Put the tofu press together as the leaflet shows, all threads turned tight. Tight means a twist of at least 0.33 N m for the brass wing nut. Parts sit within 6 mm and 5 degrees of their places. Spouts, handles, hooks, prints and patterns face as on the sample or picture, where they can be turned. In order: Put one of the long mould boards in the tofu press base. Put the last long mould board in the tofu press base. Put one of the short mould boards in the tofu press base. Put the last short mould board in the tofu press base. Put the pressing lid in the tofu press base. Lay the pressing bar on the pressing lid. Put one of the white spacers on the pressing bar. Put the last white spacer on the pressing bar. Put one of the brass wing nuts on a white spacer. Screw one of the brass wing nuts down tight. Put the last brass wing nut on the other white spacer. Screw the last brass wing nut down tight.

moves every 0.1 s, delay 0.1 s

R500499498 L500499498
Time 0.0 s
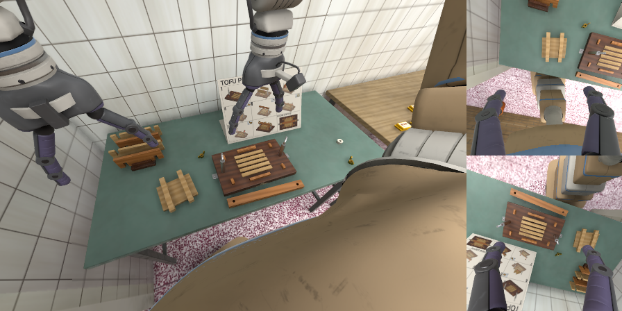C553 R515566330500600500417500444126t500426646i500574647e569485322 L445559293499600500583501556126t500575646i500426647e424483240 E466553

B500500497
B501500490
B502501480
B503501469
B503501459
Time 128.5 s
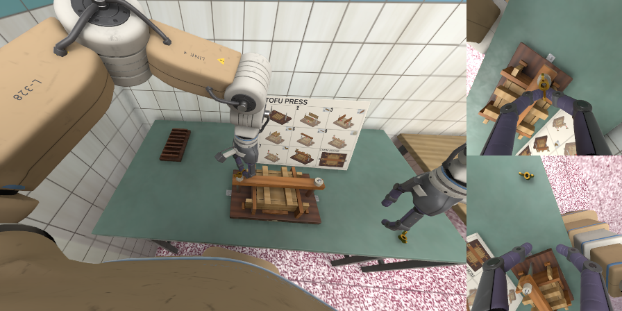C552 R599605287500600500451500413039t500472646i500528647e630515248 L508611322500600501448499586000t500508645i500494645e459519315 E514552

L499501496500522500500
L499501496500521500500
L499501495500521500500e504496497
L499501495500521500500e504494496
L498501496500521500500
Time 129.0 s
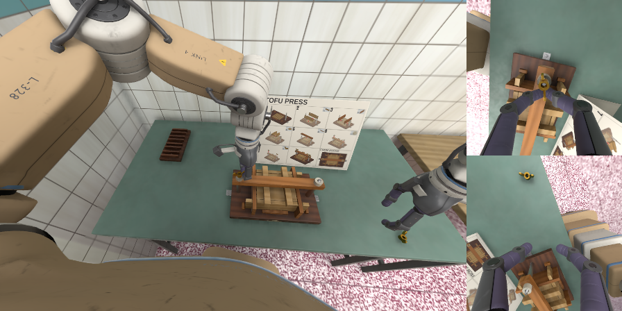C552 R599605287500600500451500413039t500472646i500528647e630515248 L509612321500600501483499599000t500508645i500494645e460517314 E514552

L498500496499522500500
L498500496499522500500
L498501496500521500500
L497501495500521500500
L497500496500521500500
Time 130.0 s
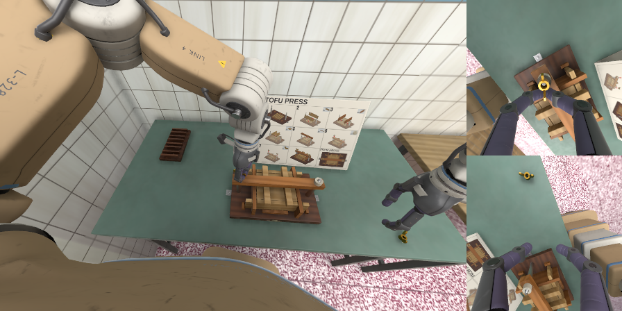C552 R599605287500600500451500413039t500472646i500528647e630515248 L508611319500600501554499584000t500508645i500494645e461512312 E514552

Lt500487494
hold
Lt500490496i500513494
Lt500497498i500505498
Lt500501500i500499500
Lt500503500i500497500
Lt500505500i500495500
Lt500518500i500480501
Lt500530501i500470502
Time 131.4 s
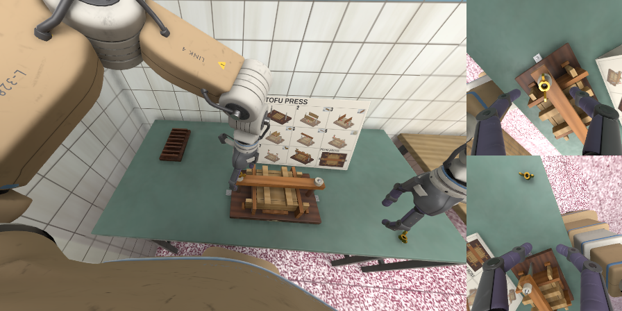C552 R599605287500600500451500413039t500472646i500528647e630515248 L508612318500600501557500582086t500552646i500450647e461512312 E514552

hold
hold
L497498498
L490496496
L483494492500501500500
L484495485
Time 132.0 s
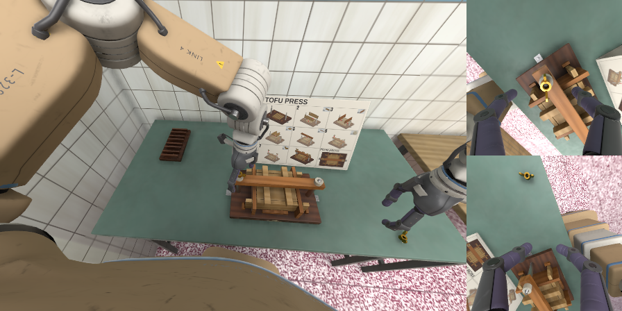C552 R599605287500600500451500413039t500472646i500528647e630515248 L507611318500600501557500582092t500554646i500446647e460511312 E514552

L490497479
L495498476e502496498
L497499477e504496497
L493499479
L486500483
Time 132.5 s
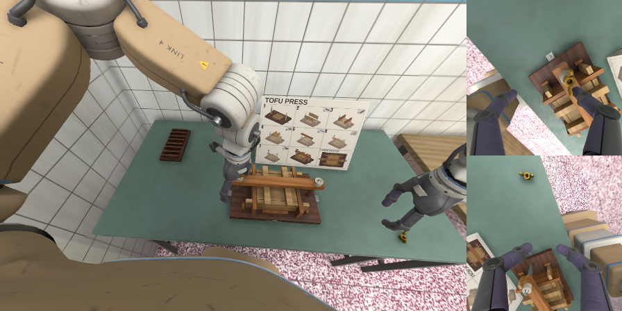C552 R599605287500600500451500413039t500472646i500528647e630515248 L502610308500600501558499582093t500555646i500446647e457509312 E514552

L480499490
L478499497
L479499506t500497501
L483499513
L490500518t500498501
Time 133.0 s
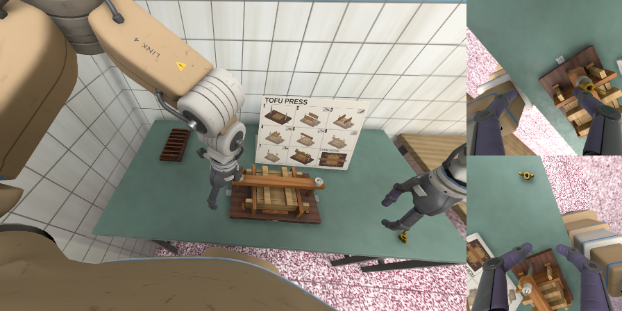C552 R599605287500600500451500413039t500472646i500528647e630515249 L494611305500600500558500581092t500555646i500446647e451507314 E514552

L498500520
L506499518t500501500
L513499514t500502499
L518499507t500503499
L520499499t500504499
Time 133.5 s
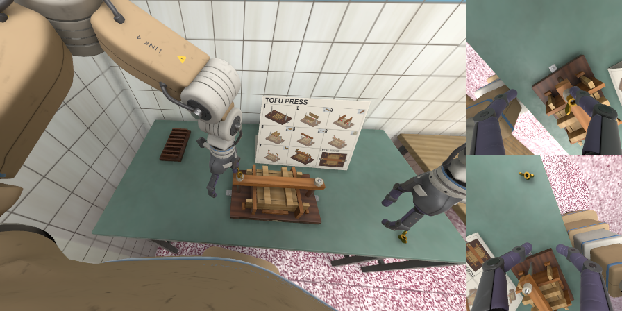C552 R599605287500600500451500413039t500472646i500528647e630515248 L495611314500600500558500581088t500551647i500446647e450509315 E514552

L518498491t500504499
L514499484
L506499479t500502500
L498499478
L490499481t500499500e498496499
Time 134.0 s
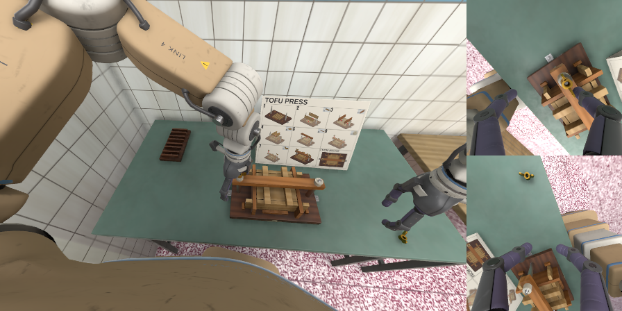C552 R599605287500600500451500413039t500472646i500528647e630515248 L502611310500600501558500582094t500557645i500446647e457510313 E514552

L483499486t500497500
L479499493
L478499500t500495501
L480499509
L485499516t500496501
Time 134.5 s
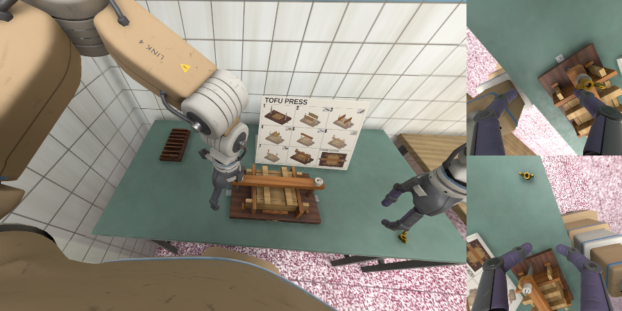C552 R599605287500600500451500413039t500472646i500528647e630515248 L495611304500600500558500581094t500557645i500446647e452508314 E514552

L493499520
L501500520
L509500517
L516499512t500503500
L519498503
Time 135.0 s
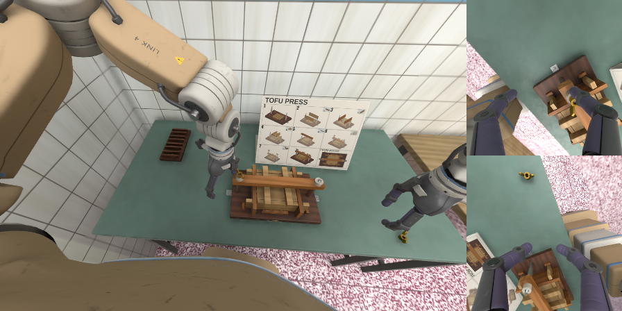C552 R599605287500600500451500413039t500472646i500528647e630515248 L494611313500600500558500581088t500551647i500446647e449509315 E514552

L520499495t500504499
L516499487t500504499
L511499482
L502499479
L494499479
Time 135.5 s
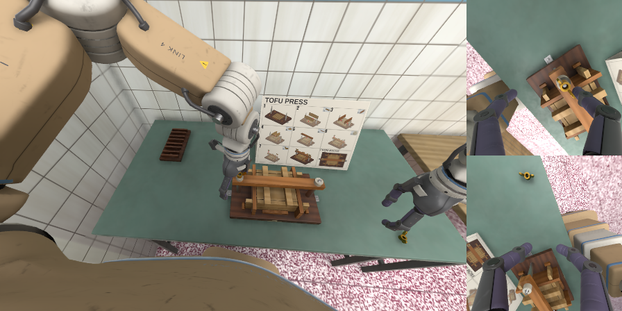C552 R599605287500600500451500413039t500472646i500528647e630515248 L502611311500600500558500582094t500556646i500446647e457510313 E514552

L487499483
L482499489t500497500e490496502
L486499494e492496501
Lt500496501
Lt500496501
